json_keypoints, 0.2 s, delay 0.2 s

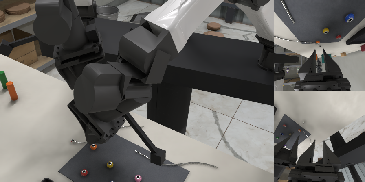R 407 -134 121, -15 19 -97, -86 -50 4, 26. L 481 -45 46, -6 -70 -71, 100 -10 1, 24. Camera 816 183 475, -74 -29 -61, -36 93 0
{"right": {"points": [425.0, -156.3, 237.8, 426.4, -122.5, 120.4, 387.0, -145.5, 122.2]}, "left": {"points": [487.9, 39.2, 130.7, 502.6, -47.3, 45.9, 458.7, -42.9, 45.3]}}

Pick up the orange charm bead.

{"left": {"points": [487.1, 38.8, 113.0, 502.8, -47.5, 28.2, 458.8, -43.7, 27.7]}}
